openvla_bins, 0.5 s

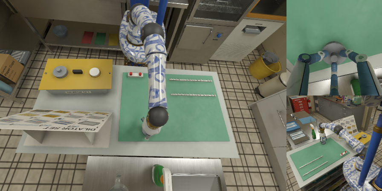R 33 179 682, -8 42 90, 65 71 -27, 35, tips 0 -26 146, 22 12 147, -22 13 147. Base. Camera 732, 8 -41 -91

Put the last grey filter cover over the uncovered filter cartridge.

128 128 128 128 128 128 33 128 135 128 121 124 128 134 125 128 128 128 128
